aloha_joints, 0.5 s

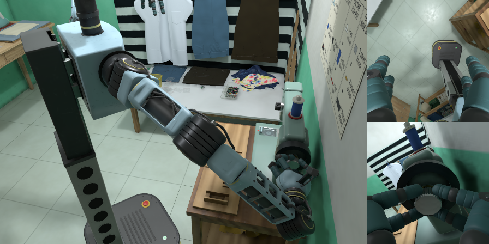R joints 62 79 -119 49 40 91 160, 436 -523 205, 70 72 0, 66 -64 -41, 12, tips 19 -14 109, 19 14 109, -19 14 109, -19 -13 108. L joints 158 59 -127 105 126 -107 130, 382 292 474, 0 0 -100, 0 -100 0, 112, tips 19 66 131, 19 -66 131, -19 -66 131, -19 66 131. Torso joints 721. Base. Camera -116 -927 819, 36 72 -59, 87 -48 -5
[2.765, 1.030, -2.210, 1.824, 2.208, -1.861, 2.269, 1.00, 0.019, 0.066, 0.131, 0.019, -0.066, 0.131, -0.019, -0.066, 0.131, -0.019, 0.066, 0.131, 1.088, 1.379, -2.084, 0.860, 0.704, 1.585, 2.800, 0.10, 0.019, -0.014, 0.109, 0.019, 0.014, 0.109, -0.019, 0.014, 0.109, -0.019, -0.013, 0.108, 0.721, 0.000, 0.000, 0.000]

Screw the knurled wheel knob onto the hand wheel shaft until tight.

[2.763, 1.028, -2.210, 1.822, 2.207, -1.861, 2.267, 1.00, 0.019, 0.066, 0.131, 0.019, -0.066, 0.131, -0.019, -0.066, 0.131, -0.019, 0.066, 0.131, 1.063, 1.384, -2.047, 0.862, 0.690, 1.580, 2.411, 0.27, 0.019, -0.023, 0.110, 0.019, 0.023, 0.110, -0.019, 0.024, 0.109, -0.019, -0.024, 0.109, 0.721, 0.000, 0.000, 0.000]
